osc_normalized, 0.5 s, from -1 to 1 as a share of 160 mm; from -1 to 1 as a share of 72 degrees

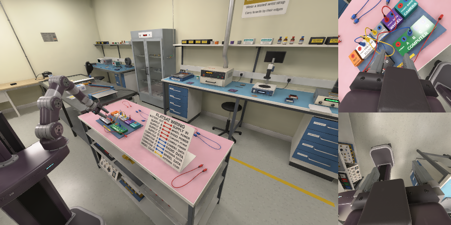R 308 -273 217, 0 0 -100, 0 -100 0, 94. L 14 663 155, 42 43 -80, 29 -90 -33, 51. Base. Camera 978 -208 773, -32 82 -47, 94 34 -3

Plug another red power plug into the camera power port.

[0.000, 0.000, 0.000, 0.000, 0.000, 0.000, -1.00, 0.348, -0.065, 0.003, 0.235, 0.117, -0.587, -0.09, 0.000, 0.000, 0.000]
